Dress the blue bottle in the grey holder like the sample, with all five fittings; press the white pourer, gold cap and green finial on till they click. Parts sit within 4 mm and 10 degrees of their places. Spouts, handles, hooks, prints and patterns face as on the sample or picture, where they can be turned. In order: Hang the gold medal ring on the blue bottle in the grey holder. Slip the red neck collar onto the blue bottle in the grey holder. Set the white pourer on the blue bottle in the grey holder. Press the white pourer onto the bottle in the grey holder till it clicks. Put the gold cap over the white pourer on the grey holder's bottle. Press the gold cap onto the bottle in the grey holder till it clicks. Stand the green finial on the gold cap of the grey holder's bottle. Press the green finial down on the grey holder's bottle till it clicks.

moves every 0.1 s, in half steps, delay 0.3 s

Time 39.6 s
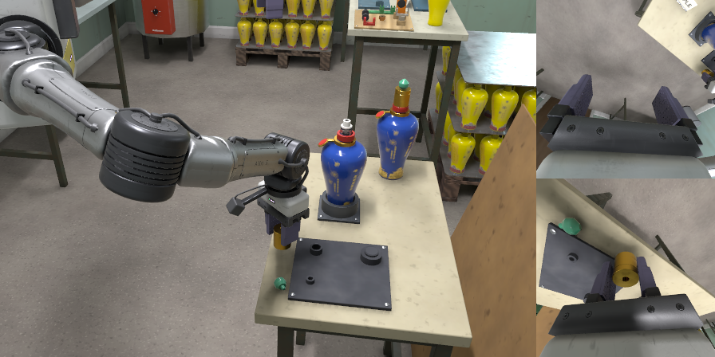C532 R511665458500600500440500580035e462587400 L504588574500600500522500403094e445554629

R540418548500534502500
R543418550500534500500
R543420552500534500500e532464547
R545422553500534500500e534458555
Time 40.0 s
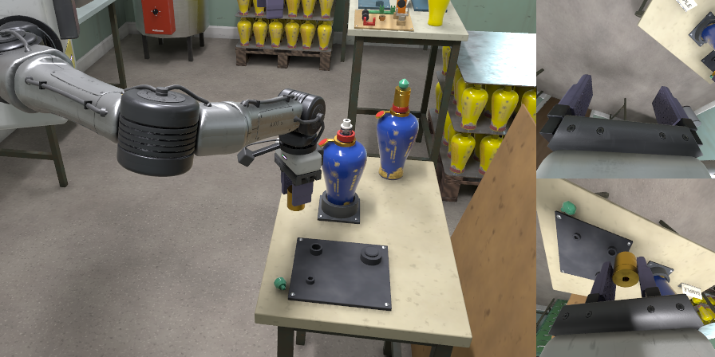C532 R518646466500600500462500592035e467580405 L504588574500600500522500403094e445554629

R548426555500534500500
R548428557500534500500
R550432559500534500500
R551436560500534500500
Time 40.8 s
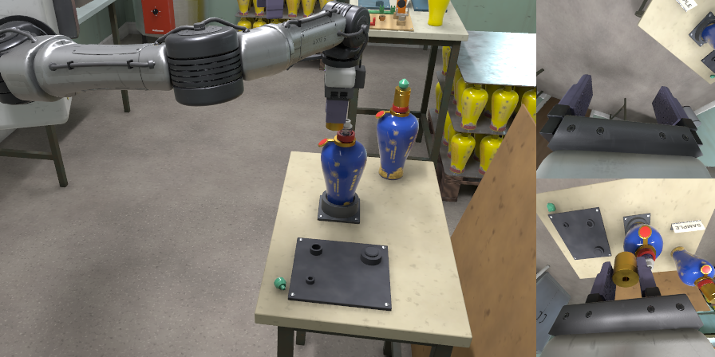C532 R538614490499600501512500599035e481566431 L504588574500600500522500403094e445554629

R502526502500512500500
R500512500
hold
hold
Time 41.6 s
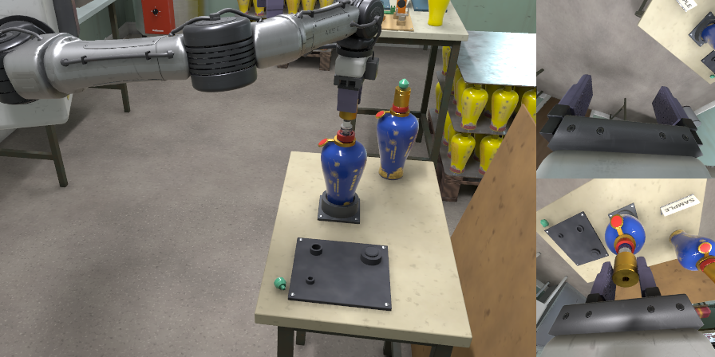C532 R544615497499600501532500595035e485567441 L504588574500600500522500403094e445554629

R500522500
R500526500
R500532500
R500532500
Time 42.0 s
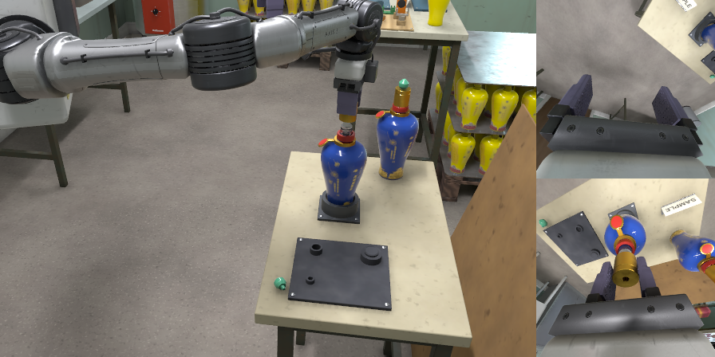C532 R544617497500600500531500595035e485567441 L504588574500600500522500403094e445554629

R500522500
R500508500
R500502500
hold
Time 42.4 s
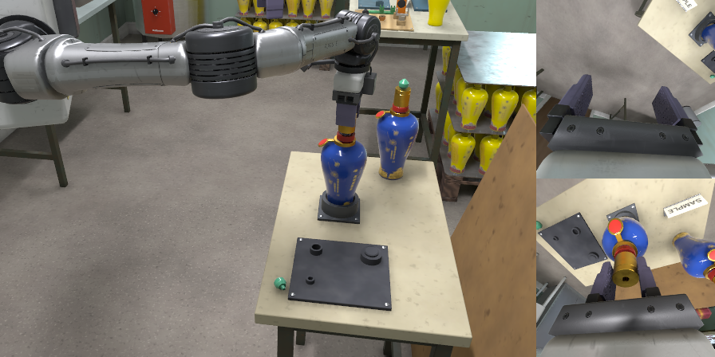C532 R544623497500600500532500595035e486570440 L504588574500600500522500403094e445554629

hold
R500500500500500500510
R500500500500500500507
hold
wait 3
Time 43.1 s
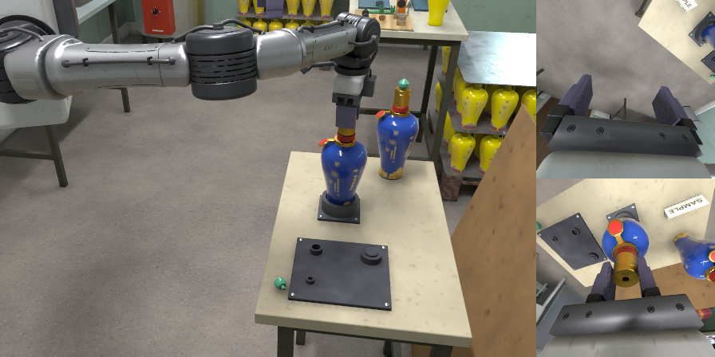C532 R544624497500600500532500595035e486571440 L504588574500600500522500403094e445554629

R500494500500500500510
R500482500
R500472500
R500470500
R500478500
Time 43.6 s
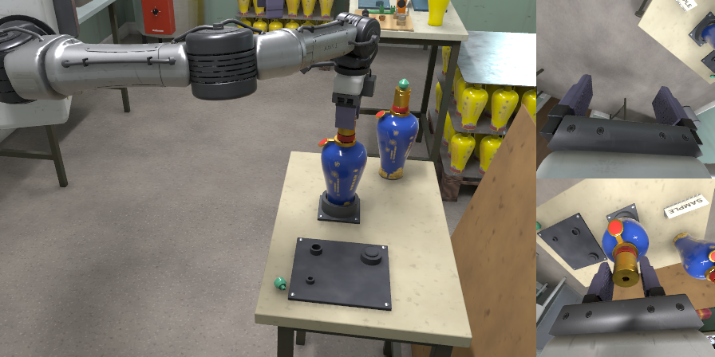C532 R544623497500600500532500595042e486570440 L504588574500600500522500403094e445554629

R500490500
R500498500
hold
R500500500500500500463
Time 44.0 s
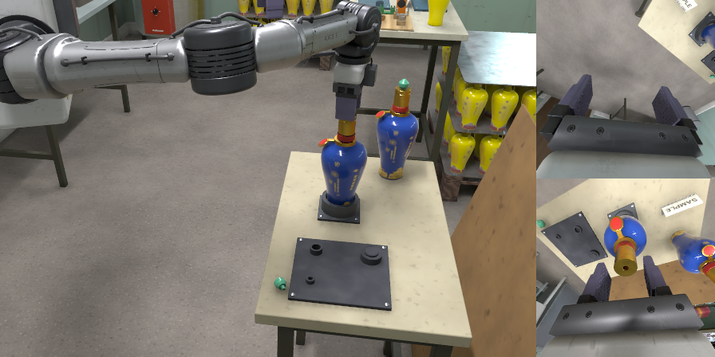C532 R544618497500600500532499595052e485568440 L504588574500600500522500403094e445554629

hold
hold
hold
hold
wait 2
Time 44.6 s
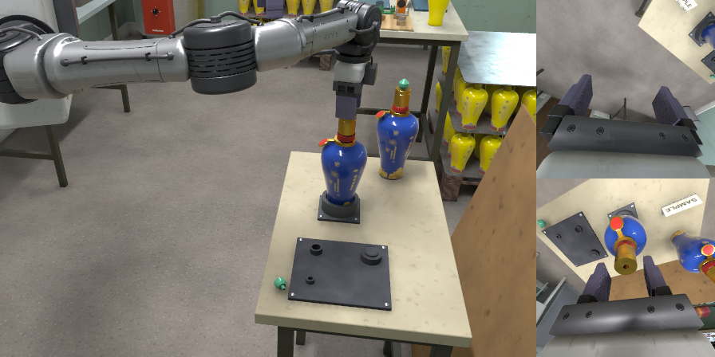C532 R544618497500600500532500595048e485568440 L504588574500600500522500403094e445554629

hold
hold
hold
R500504500
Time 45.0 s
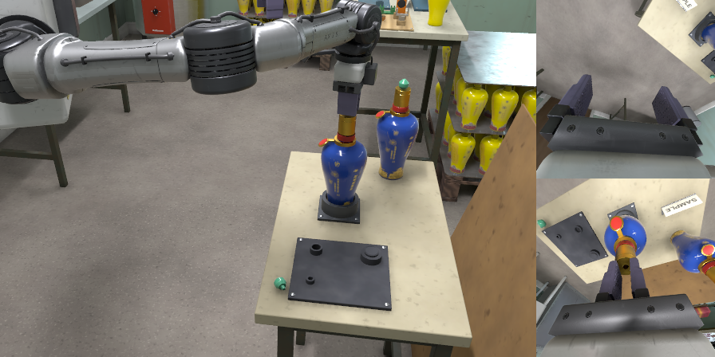C532 R544618497500600500532500595015e485568440 L504588574500600500522500403094e445554629

R500510500
R500512500
hold
hold
R500504500
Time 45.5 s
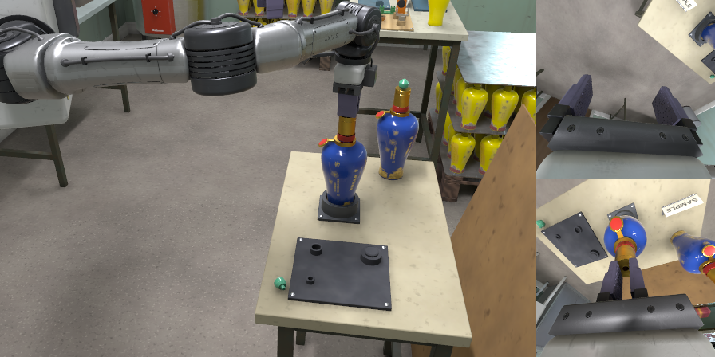C532 R544619497500600500532500595015e485569440 L504588574500600500522500403094e445554629

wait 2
R496516499498500500500
R494528499498500502500e500504500
R491538497
R489544498498500502500
R489546498
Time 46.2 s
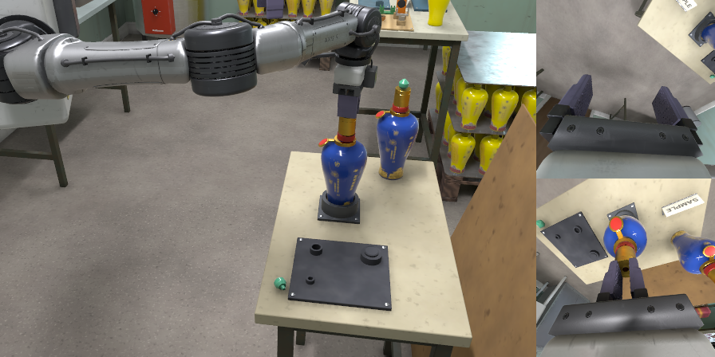C532 R544619497500600500532500595015e485569440 L504588574500600500522500403094e445554629

hold
hold
R491534497
R493516497
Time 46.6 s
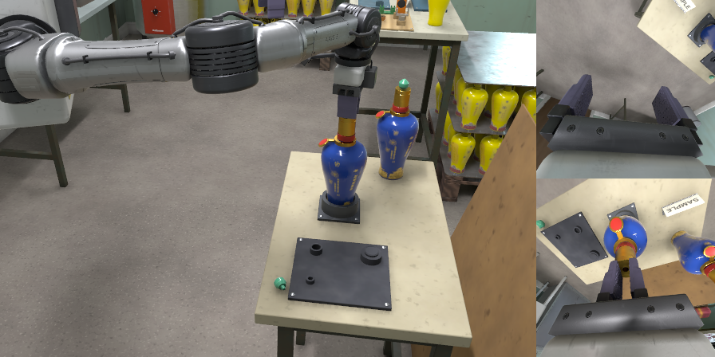C532 R544619497500600500532500595015e485568440 L505588574500600500522500403094e445554629

R497486496498504502500
R498456488500510500525
R483452460504518497500
R462478427503524495500
R443512412503526495500e454498392
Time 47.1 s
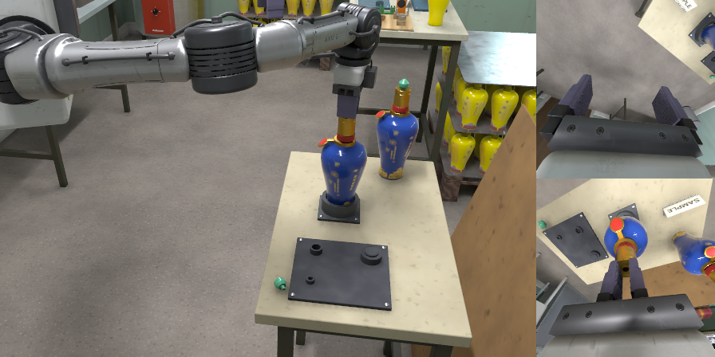C532 R544619497499600499533501595015e485568440 L504588574500600500522500403094e445554629

R439532413504526497500e448504397
R444546418506526497500
R448552421506526497500
R449560423504526497500
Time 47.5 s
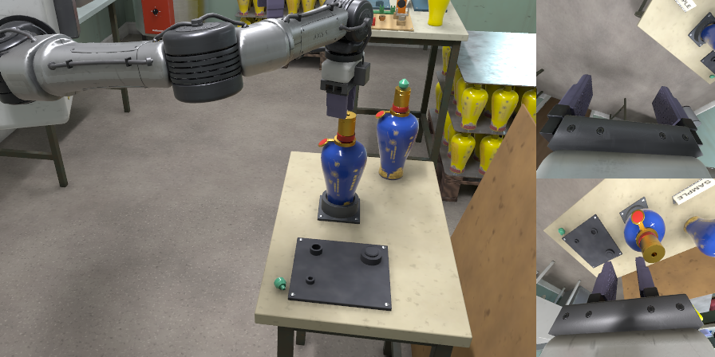C532 R537614484502600502547497588036e479565425 L504588574500600500522500403094e445554629

R451568425504526497500
R454574431503526495500
R457576434503526495500
R457580436504524497500
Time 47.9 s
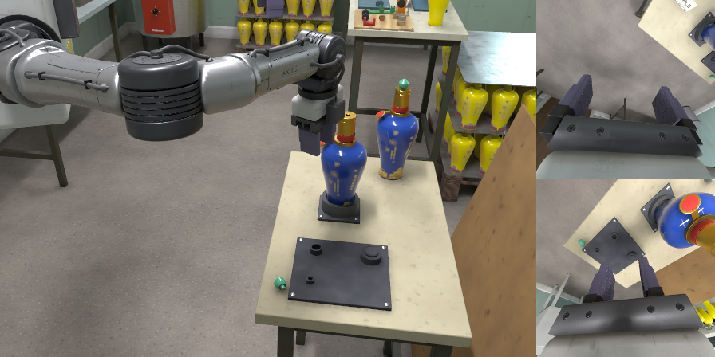C532 R525624467506600504563493577040e467570406 L504588574500600500522500403094e445554629

R459584438506524497500
R462586441505524495500e449526464
R464588443503524495500e457524471
R469588450503524495500e468520479
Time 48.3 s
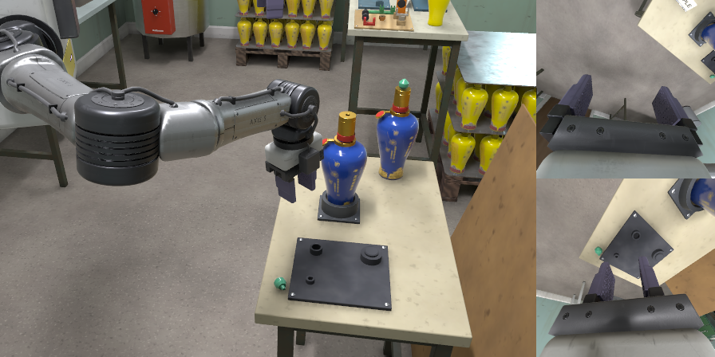C532 R516641453509599506576489564040e455578393 L504588574500600500522500403094e445554629

R475588460504522497500
R486572476504518497500
R498554490502512498500
R504530497500506498500
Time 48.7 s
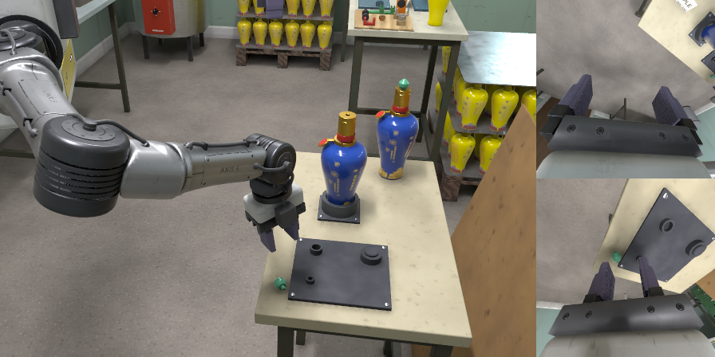C532 R508659441514599507586485549040e445584386 L504588574500600500523500403094e445554629

R502512500
hold
R500500500
hold
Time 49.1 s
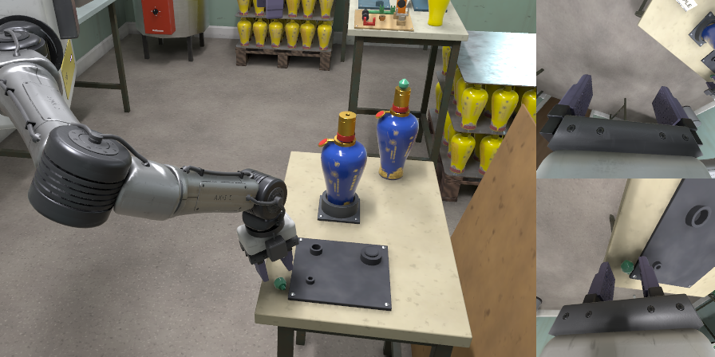C532 R506671438516598507590483540040e445587386 L504588574500600500522500403094e445554629

hold
R502508502502500500500
R504518501
R504526501
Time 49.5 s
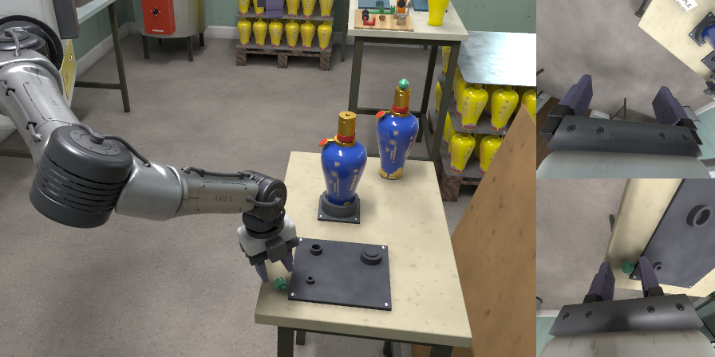C532 R506672437516598507590483540040e446587387 L504588574500600500522500403094e445554629

R505528503500500500476
R502520502
R502508502
R500502500
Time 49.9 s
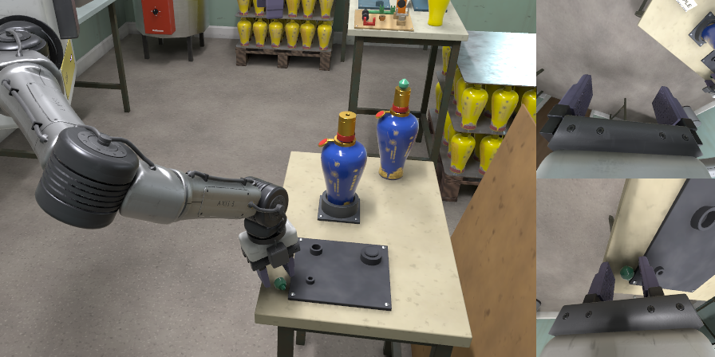C532 R507676438516598507590482540040e447588387 L504588574500600500522500403094e445554629

hold
hold
hold
hold
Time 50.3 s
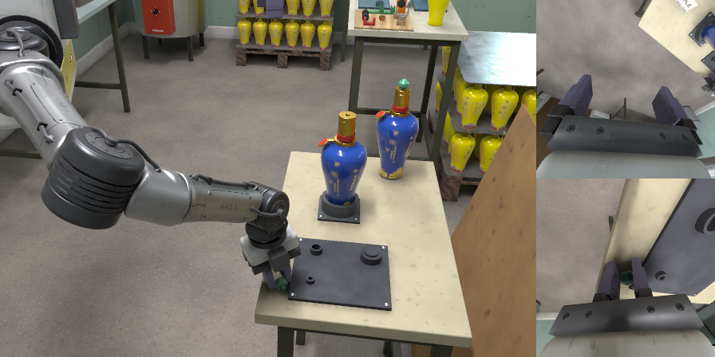C532 R508678438516598507590482540021e448589388 L504588574500600500522500403094e445554629

R498488500
R498470500504502501500
R503448508518506501500
R509434517531512501500
R515428532535514500500
R523430543536514500500
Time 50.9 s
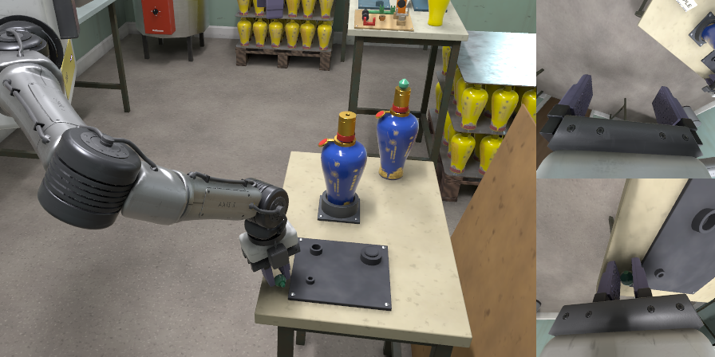C532 R507675438516598508590482539021e447588387 L504588574500600500522500403094e445554629

R529432550536514500500
R531432550537514502500
R531434552539514502500e509488503
R531434552538514500500
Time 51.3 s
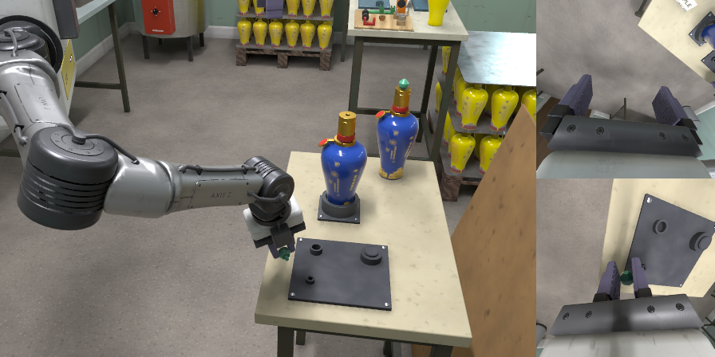C532 R510660444517594530593475525021e442586384 L504588574500600500522500403094e445554629

R531434552536514500500
R531436552536514500500
R533438551536514500500
R533438553536514500500
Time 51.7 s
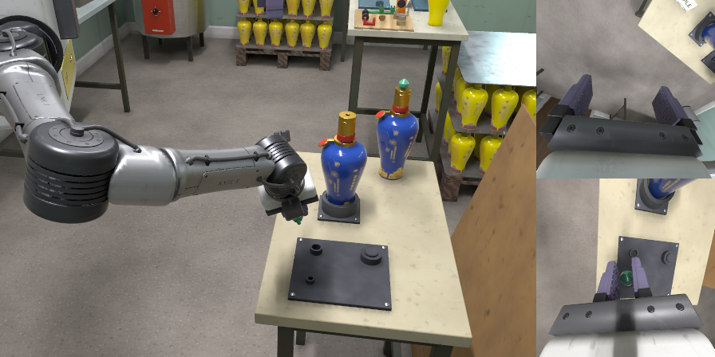C532 R517646455521582553595471507021e443584385 L504588574500600500522500403094e445554629

R533438553536514500500
R536440555538514500500
R536440555539514502500
R536442555537514502500
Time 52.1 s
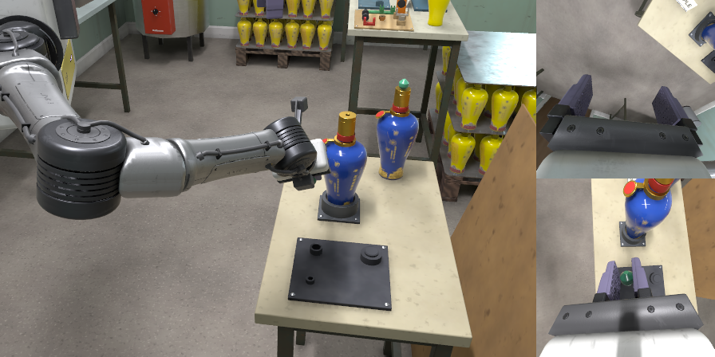C532 R524632466527566570595472490021e446584387 L504588574500600500522500403094e445554629

R538442555536514500500
R538446559536514500500
R538448559536516500500
R538450559536516500500e529542530
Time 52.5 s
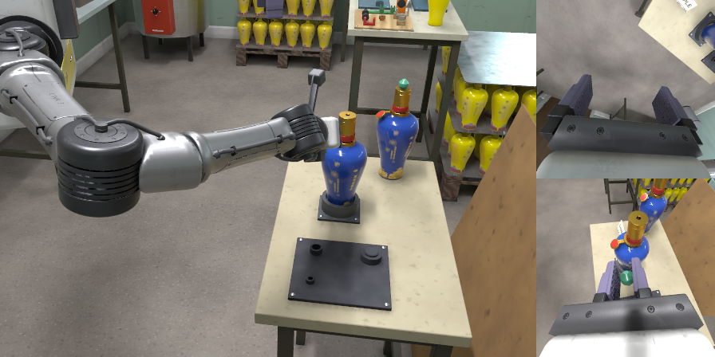C532 R531620478535545582594478473021e451586390 L504588574500600500522500403094e445554629

R538460555536514500500e528560534
R532474547536512500500e522576537
R522500533532512499500e507588531
R513522516526512500500e494592525
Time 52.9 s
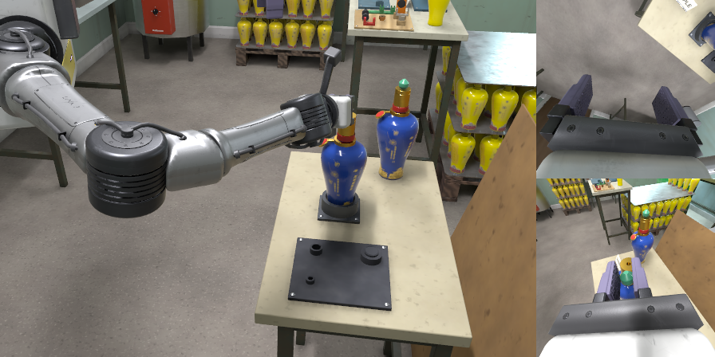C532 R540608490544522587590487458021e458591396 L504588574500600500522500403094e445554629

R503524504516508501500e490566516
hold
hold
R502500500
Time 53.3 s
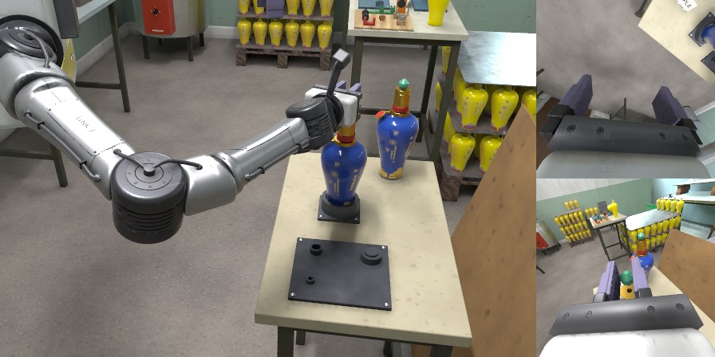C532 R545607498552502586586499448021e460608403 L504588574500600500522500403094e445554629

hold
hold
hold
hold
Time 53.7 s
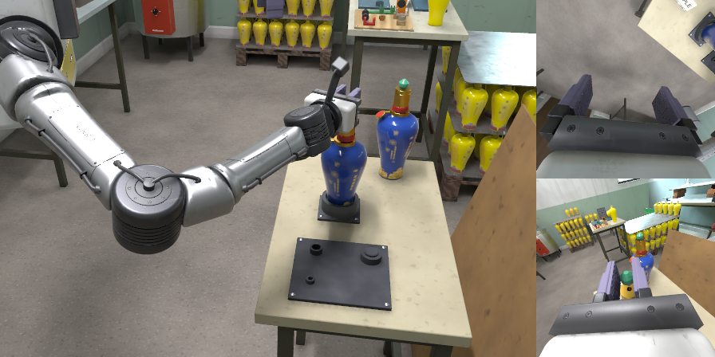C532 R545608498553500585585500447021e460612404 L504588574500600500522500403094e445554629

hold
hold
R500506500
R498510500
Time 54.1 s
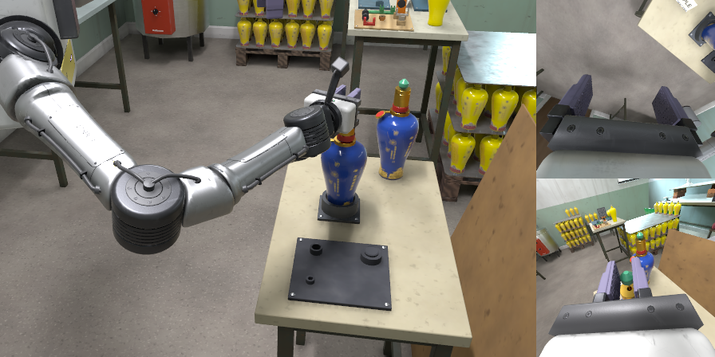C532 R545609498553500585585500447021e460612404 L504588574500600500522500403094e445554629

R498516500e493524505
R498518500
R500514500
hold
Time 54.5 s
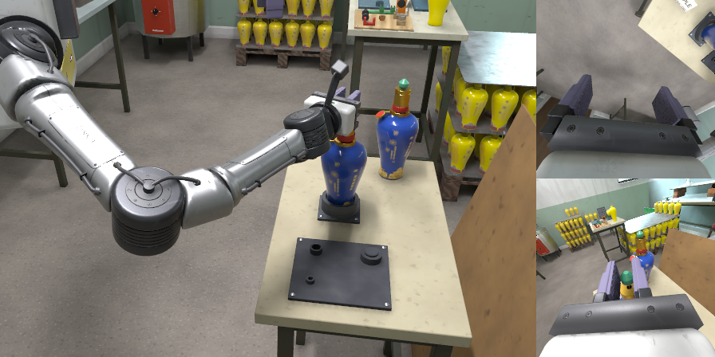C532 R545610498553500585585500447021e459613404 L504588574500600500522500403094e445554629

R502502500
hold
hold
hold
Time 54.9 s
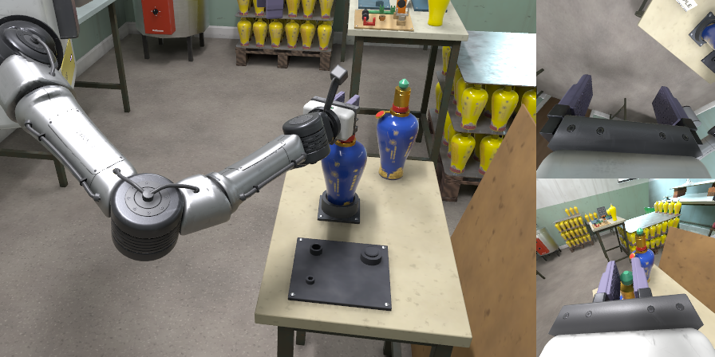C532 R545612498553500585585500447021e458616405 L504588574500600500522500403094e445554629

R500500500500500498510
R500498500500500498507
R500500500500500500500
hold
R500494500500500500510
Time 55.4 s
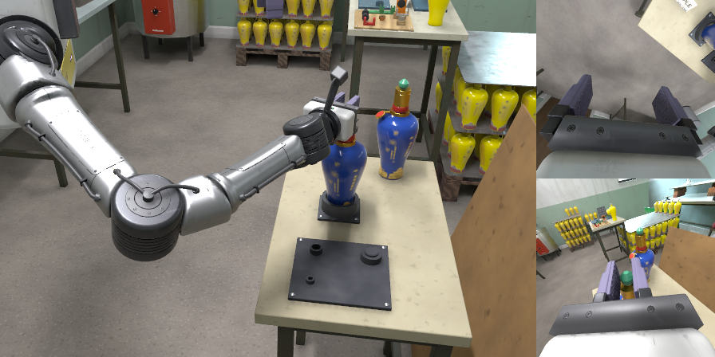C532 R545613498553499585585500447021e458617405 L504588574500600500522500403094e445554629

R500482500
R503476504
R508476511
R508484511
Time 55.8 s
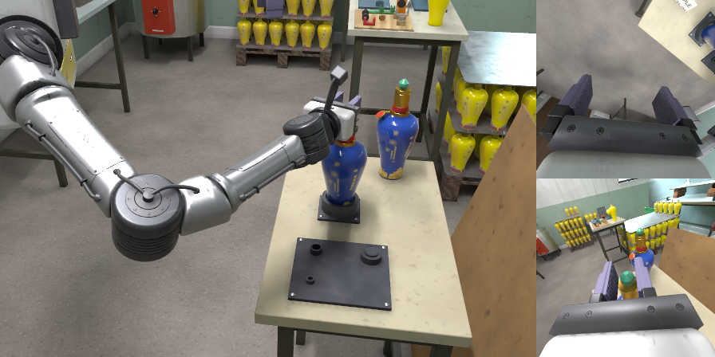C532 R545612498553499585585500447028e459616405 L504588574500600500522500403094e445554629

R503492508
hold
hold
R500500500500500500462
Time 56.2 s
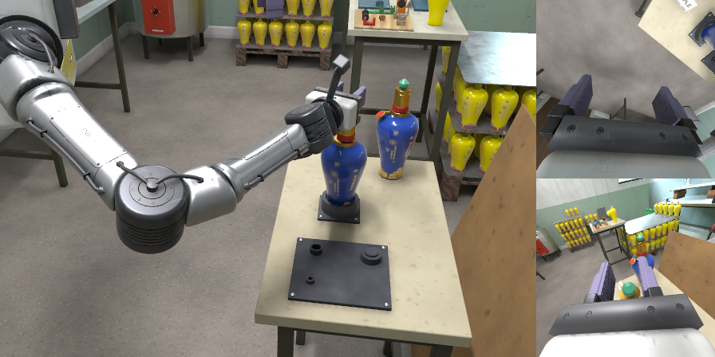C532 R546607499553499585585500447038e461613405 L504588574500600500522500403094e445554629

R500500500
hold
hold
hold
hold
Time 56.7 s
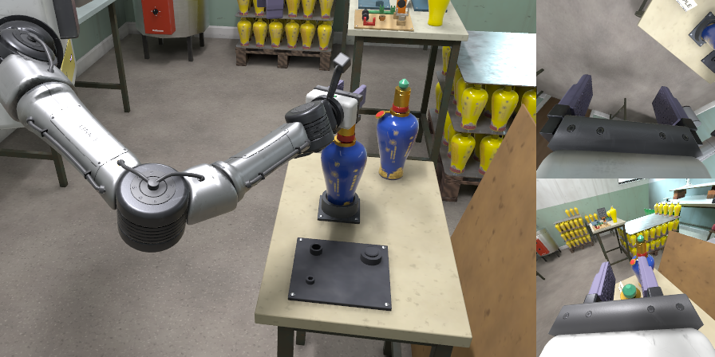C532 R546607500553499585585500447038e461612405 L504588574500600500522500403094e445554629

hold
hold
hold
hold
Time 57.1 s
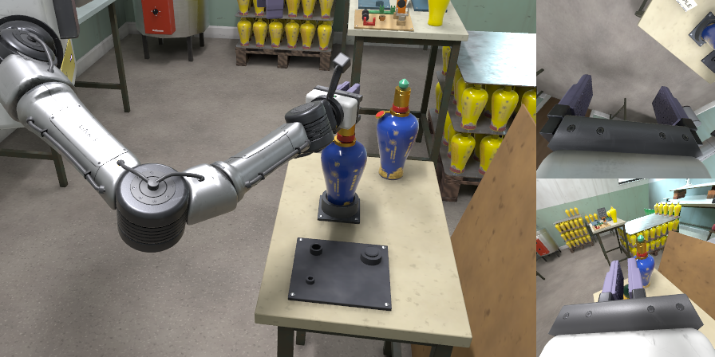C532 R546607500553499585585500447007e461612405 L504588574500600500522500403094e445554629

R500504500
R500510500
R500512500
hold
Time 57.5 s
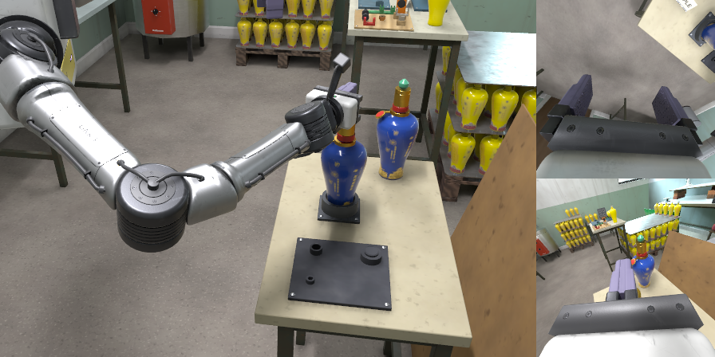C532 R546607500553499585585500447000e461612405 L504588574500600500522500403094e445554629

hold
hold
R498512500498500502500
R496520501
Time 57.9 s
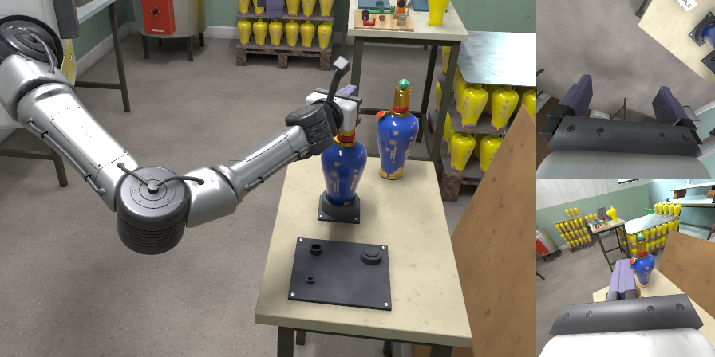C532 R546609500553499585585500447000e461614406 L504588574500600500522500403094e445554629

R494526501497500505500
R492532501
hold
hold
hold
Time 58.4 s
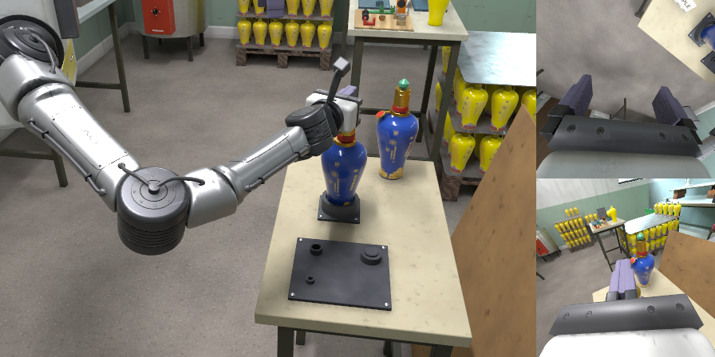C532 R546609500553499585585500447000e460614406 L505588574500600500522500403094e445554629

R496518501
R496504499
R489482486
R481462469498500502540
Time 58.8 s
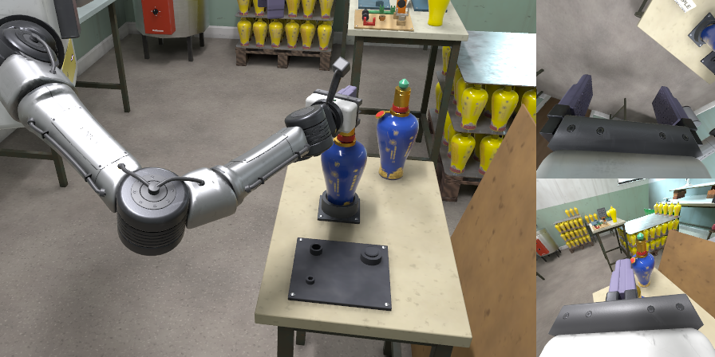C532 R546609500553499585585500447000e460614406 L505588574500600500522500403094e445554629

R465464447498500500540
R453486437498500500540
R452500445500500500540
R463502460500500500540
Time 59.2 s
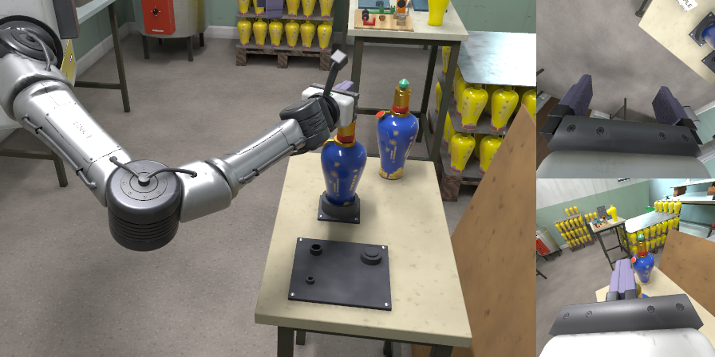C532 R543604495553501585585501447000e459609402 L504588574500600500522500403094e445554629

R480500479500498500540
R495498493500498500540
R500500498502500500540
R500502500500500500540
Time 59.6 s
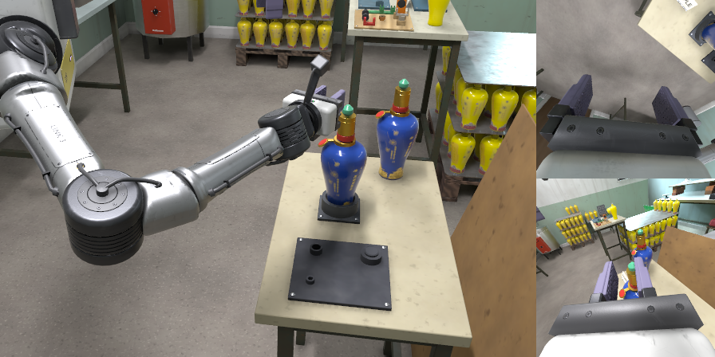C532 R534604484553502585585501447033e448607392 L504588574500600500522500403094e445554629

R500502500500500500539
hold
hold
hold
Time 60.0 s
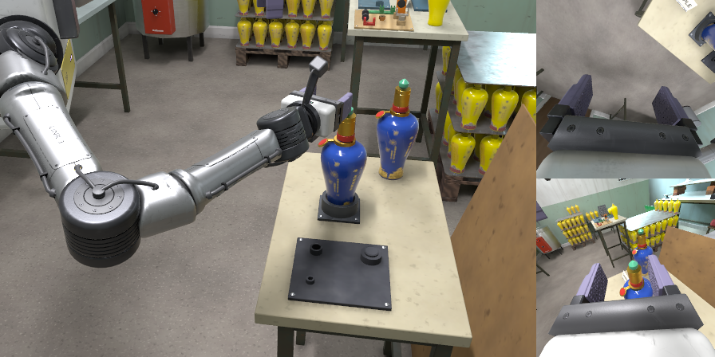C532 R533604484552502585585501448069e447607392 L504588574500600500522500403094e445554629

hold
hold
hold
hold
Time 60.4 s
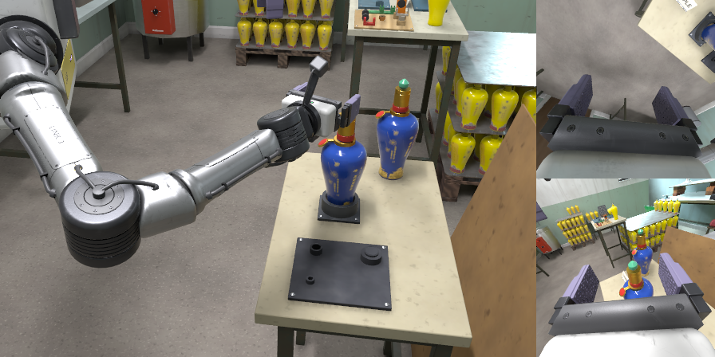C532 R534604484552502585585501448094e447607392 L504588574500600500522500403094e445554629

hold
hold
hold
hold
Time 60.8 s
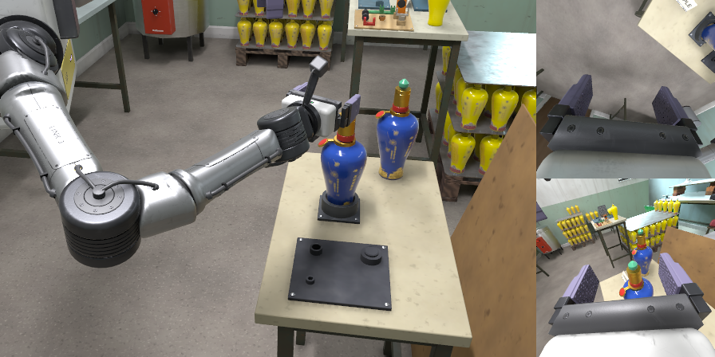C532 R534604484552502585585501448094e447607392 L504588574500600500522500403094e445554629

hold
hold
hold
hold
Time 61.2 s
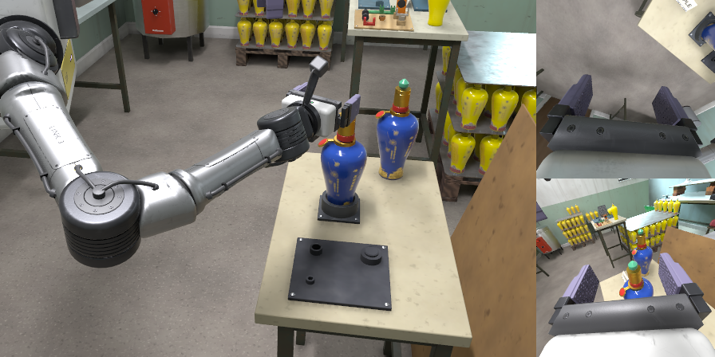C532 R534604484552502585585501448094e447607392 L504588574500600500522500403094e445554629

done
